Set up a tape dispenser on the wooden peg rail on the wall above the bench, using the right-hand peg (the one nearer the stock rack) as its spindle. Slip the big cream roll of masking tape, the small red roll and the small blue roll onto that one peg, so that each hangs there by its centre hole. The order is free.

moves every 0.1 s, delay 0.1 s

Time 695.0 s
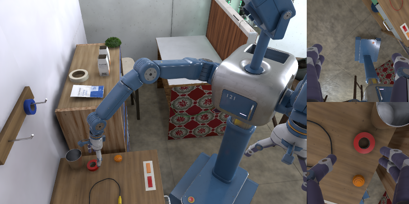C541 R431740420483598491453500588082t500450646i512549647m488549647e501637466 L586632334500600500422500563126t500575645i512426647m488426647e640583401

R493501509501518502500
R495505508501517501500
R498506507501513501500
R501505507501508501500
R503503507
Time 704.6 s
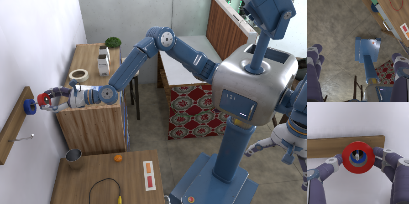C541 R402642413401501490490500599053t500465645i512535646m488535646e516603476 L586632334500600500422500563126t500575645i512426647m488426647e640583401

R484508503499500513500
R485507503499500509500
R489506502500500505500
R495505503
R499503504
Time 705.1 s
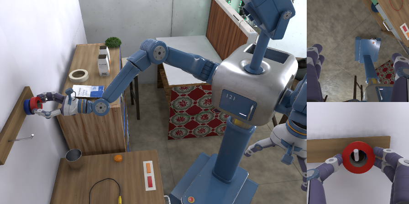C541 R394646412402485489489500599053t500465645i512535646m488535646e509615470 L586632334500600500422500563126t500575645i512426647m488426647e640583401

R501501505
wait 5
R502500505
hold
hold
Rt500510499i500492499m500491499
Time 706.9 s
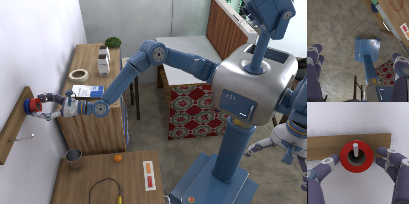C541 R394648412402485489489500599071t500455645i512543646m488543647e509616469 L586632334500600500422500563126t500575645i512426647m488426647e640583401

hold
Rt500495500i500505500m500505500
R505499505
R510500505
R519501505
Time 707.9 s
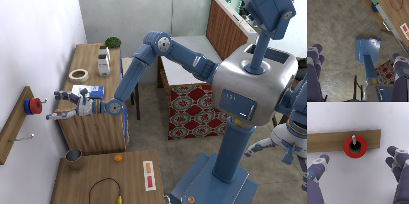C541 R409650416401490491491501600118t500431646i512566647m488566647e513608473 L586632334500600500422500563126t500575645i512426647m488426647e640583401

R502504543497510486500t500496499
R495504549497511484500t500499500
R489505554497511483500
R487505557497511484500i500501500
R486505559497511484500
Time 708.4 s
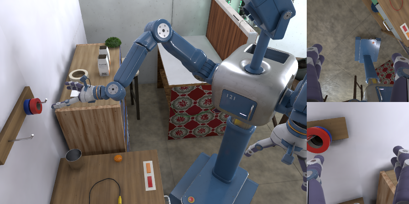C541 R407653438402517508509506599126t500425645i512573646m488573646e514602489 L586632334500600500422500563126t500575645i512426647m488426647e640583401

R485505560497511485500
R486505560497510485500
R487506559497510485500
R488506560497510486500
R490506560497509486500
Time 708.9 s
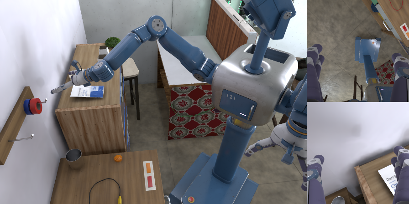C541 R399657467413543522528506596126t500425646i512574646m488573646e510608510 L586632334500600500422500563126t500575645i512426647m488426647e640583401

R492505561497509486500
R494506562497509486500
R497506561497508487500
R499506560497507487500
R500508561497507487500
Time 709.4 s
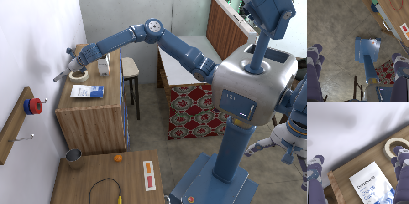C541 R393661496430564530542504591126t500425646i512574646m488573646e507617523 L586632334500600500422500563126t500575645i512426647m488426647e640583401

R502509560497507488500
R505512559496507489500
R508514557496506489500
R510517555496505490500
R511518548496504492500
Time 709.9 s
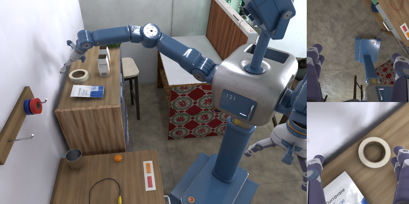C541 R392668524448580531551500586126t500425646i512574646m488573646e505624527 L586632334500600500422500563126t500575645i512426647m488426647e640583401

R512516537497503494500
R511511524498502496500
R511505513
hold
hold
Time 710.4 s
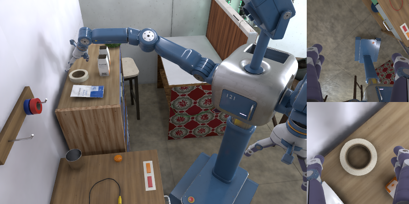C541 R392675537456585528554500584126t500425646i512574646m488573646e502630526 L586632334500600500422500563126t500575645i512426647m488426647e640583401

hold
R509500502
hold
R509502502
R509506503
R508514504500499500500
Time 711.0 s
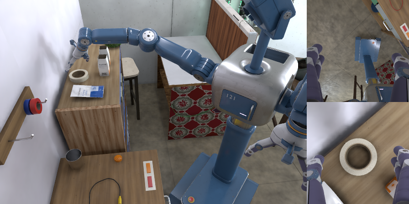C541 R392676537456585529554499584126t500425646i512574646m488573646e502630526 L586632334500600500422500563126t500575645i512426647m488426647e640583401

R506523505500498500500
R506528505500497501500t500503501i500497501m500497501
R507529504500497501500t500514505i500488504m500488504
R508524503t500505502i500496502m500496502
R509519503t500515504i500488503m500488503
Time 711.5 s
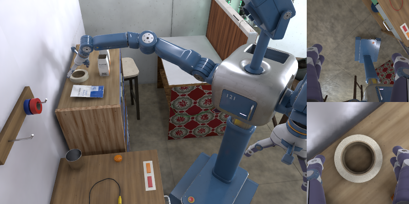C541 R391688538454585527551500586124t500429647i512571648m488570648e502635529 L586632334500600500422500563126t500575645i512426647m488426647e640583401

R510512502t500525503i500481503m500481503
R510507502t500528503i500478503m500478503
R510503503t500491497i500506498m500506498
R510503504499500500500t500497499i500501500m500502500
Rt500510501i500491501m500492501
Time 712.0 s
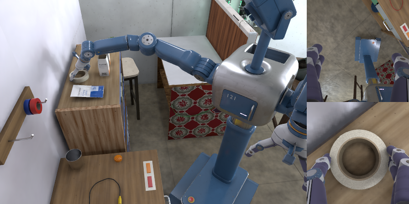C541 R391694537454585527550500586105t500440650i512563650m488562650e501638530 L587632334500600500422500563126t500575645i512426647m488426647e640583401

Rt500532500i500475502m500475501
R509497503t500536498i500471501m500470501
R509494502t500534497i500469500m500469500
R508488502t500535497i500469500
R509480502t500536497
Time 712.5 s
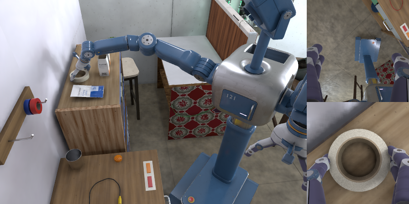C541 R391694538454585527550500587102t500441649i512561649m488560649e501638530 L586632334500600500422500563126t500575645i512426647m488426647e640583401

R511473501i500471500m500472500
R512467501500499501500
R512468502
R511475503501500501500
R510486503
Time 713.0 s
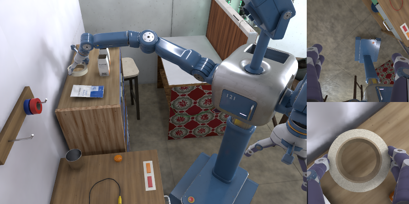C541 R391682537453585526549501587101t500442647i512560648m488560648e502634530 L586632334500600500422500563126t500575645i512426647m488426647e640583401

hold
hold
R510498503
hold
hold
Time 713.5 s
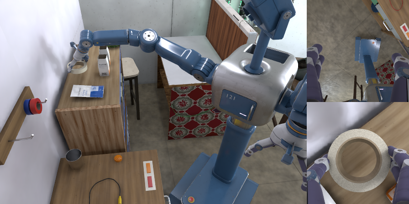C541 R391679538453584527549500587101t500442647i512560648m488560648e503632529 L586632334500600500422500563126t500575645i512426647m488426647e640583401

hold
R510499502
hold
R511499502
hold
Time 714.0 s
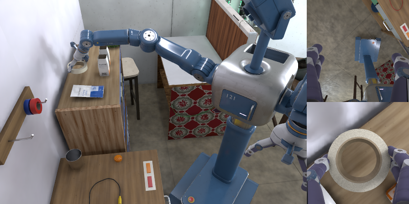C541 R392679538453584527549500587101t500442647i512560648m488560648e503632530 L586632334500600500422500563126t500575645i512426647m488426647e640583401

hold
hold
R508494496501500502500
R507489488502500504500
R506483476504500506500
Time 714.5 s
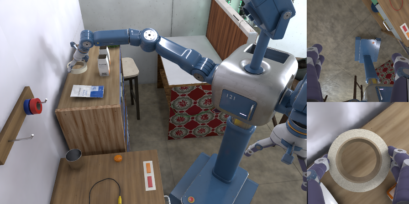C541 R391678536452583527549500587101t500442647i512560648m488560648e503632530 L586632334500600500422500563126t500575645i512426647m488426647e640583401

R505479466505499508500
R506478457506498511500
R507479453506497512500
R508483452505497513500
R509486452505496514500
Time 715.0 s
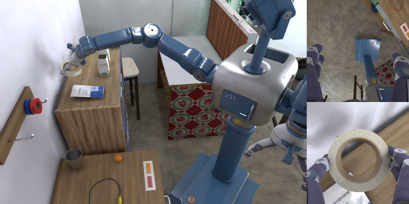C541 R390667514437570533547500588101t500442647i512560648m488560648e505625529 L586632334500600500422500563126t500575645i512426647m488426647e640583401

R511488452505496514500
R513488453504495514500
R515489453504494515500
R517489453504494516500
R518490454504494516500
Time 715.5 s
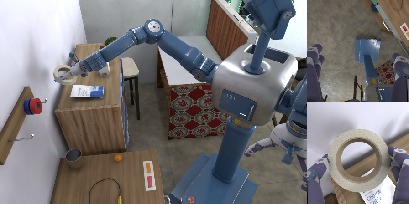C541 R394660485418547531538505592101t500442647i512560648m488560648e507617523 L586632334500600500422500563126t500575645i512426647m488426647e640583401

R519489455504493517500
R520490456504492517500
R521490456504492517500
R521490458504492517500
R521489459504492517500
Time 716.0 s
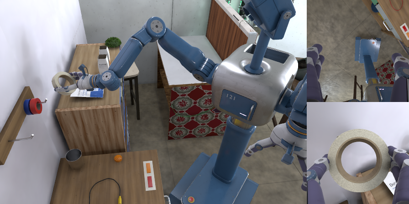C541 R404655459404518522524508597101t500442647i512560648m488560648e509609510 L586632334500600500422500563126t500575645i512426647m488426647e640583401

R520489460504492517500
R519490462503491516500
R517490463503491516500
R516490463504491517500
R512490464504491517500
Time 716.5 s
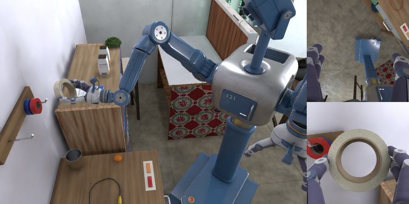C541 R413650437401488507506507600101t500442647i512560648m488560648e511605490 L586632334500600500422500563126t500575645i512426647m488426647e640583401

R507491464503491517500
R500492464503492516500
R495493468503493515500
R494494477502494512500
R495495487501496508500
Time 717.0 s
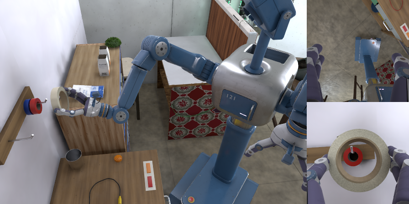C541 R415646418408463493491502600101t500442647i512560648m488560648e511611471 L586632334500600500422500563126t500575645i512426647m488426647e640583401

R498496496
R500497502501500501500
hold
R501498504
hold
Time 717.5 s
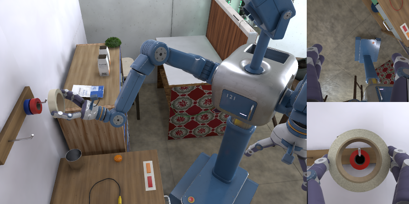C541 R413645413411456489488500599101t500442647i512560648m488560648e510615468 L586632334500600500422500563126t500575645i512426647m488426647e640583401

hold
R500498504
R500497505
hold
hold
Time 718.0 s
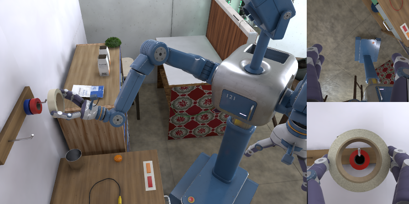C541 R413645414411456489488500599101t500442647i512560648m488560648e510615468 L586632334500600500422500563126t500575645i512426647m488426647e640583401

hold
R497499503
R491499503500501500500
R484500503500501499500
R479501502500501499500
R477503502
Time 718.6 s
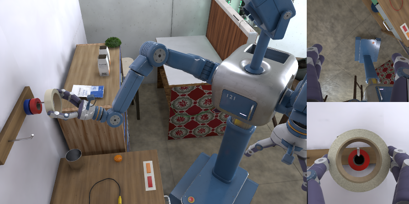C541 R409645413410457490488500599101t500442647i512560648m488560648e509617467 L586632334500600500422500563126t500575645i512426647m488426647e640583401

R479505502
R485506502
R491507503
R498507503
R502507504
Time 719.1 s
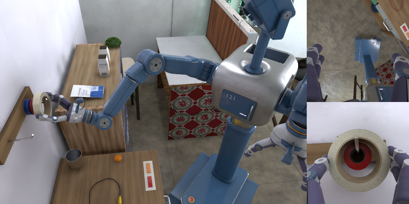C541 R399649412410457490489500599101t500442647i512560648m488560648e506625465 L586632334500600500422500563126t500575645i512426647m488426647e640583401

R503504504
R503502504
R502500504
hold
hold
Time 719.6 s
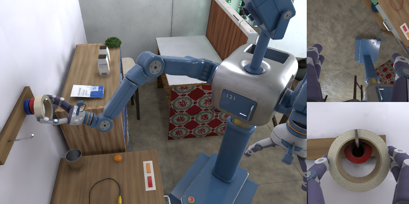C541 R399652412410457490489500599101t500442647i512560648m488560648e505627464 L586632334500600500422500563126t500575645i512426647m488426647e640583401

R502498504
hold
hold
R502498503
hold
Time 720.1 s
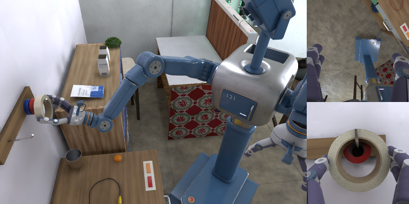C541 R399652413410457490489500599101t500442647i512560648m488560648e505627464 L586632334500600500422500563126t500575645i512426647m488426647e640583401

hold
hold
R502498504
hold
hold
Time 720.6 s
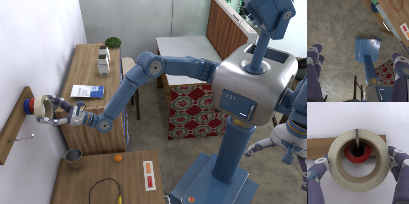C541 R399652412410457490489500599101t500442647i512560648m488560648e505627463 L586632334500600500422500563126t500575645i512426647m488426647e640583401

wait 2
R502498504t500519501i500486502m500486502
Rt500501500i500500501m500500501
Rt500498500i500502500m500502500
Rt500496500i500503500m500503500
Rt500491500i500506500m500506500
Rt500490499i500508499m500508499
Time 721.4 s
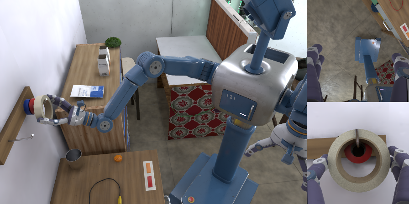C541 R399652412410457490489500599109t500438647i512564648m488564648e505627463 L586632334500600500422500563126t500575645i512426647m488426647e640583401

Rt500494499i500503499m500503499
Rt500498499m500500499
R503499504t500495499i500504499m500504499
R506500504
R512502505m500505500
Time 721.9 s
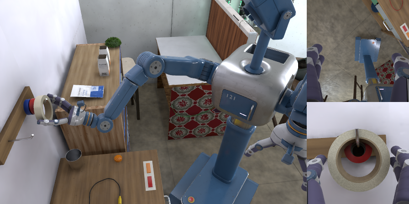C541 R399652412410457490489500599123t500429646i512570647m488569647e505627463 L586632334500600500422500563126t500575645i512426647m488426647e640583401

R518504505m500502500
R525507505
R531510505
R536512506
R538512506
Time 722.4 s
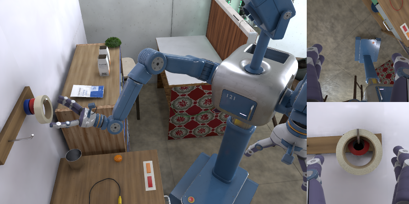C541 R411656413410457490488500599126t500425645i512574646m488574647e507623464 L586632334500600500422500563126t500575645i512426647m488426647e640583401

R533509506
R524506506
R514503505
hold
R502499503
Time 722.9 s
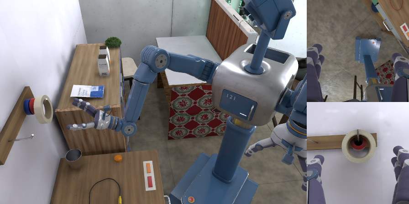C541 R424661415410457490489500599126t500425645i512574646m488574647e510619462 L586632334500600500422500563126t500575645i512426647m488426647e640583401

hold
hold
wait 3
R500498503
hold
hold
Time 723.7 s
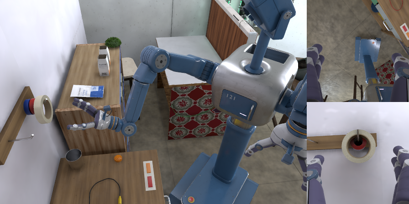C541 R424661415410457490489500599126t500425645i512574646m488574647e510619462 L586632334500600500422500563126t500575645i512426647m488426647e640583401

hold
hold
hold
R501499503
hold
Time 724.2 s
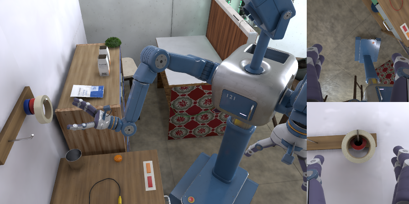C541 R424661415410457490489500599126t500425645i512574646m488574647e510619462 L586632334500600500422500563126t500575645i512426647m488426647e640583401

hold
hold
hold
hold
hold
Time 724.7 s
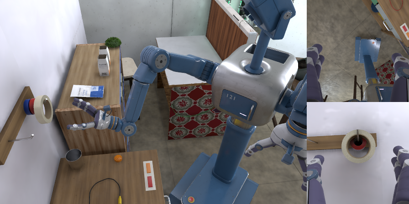C541 R424661415410457490489500599126t500425645i512574646m488574647e510619462 L586632334500600500422500563126t500575645i512426647m488426647e640583401

done
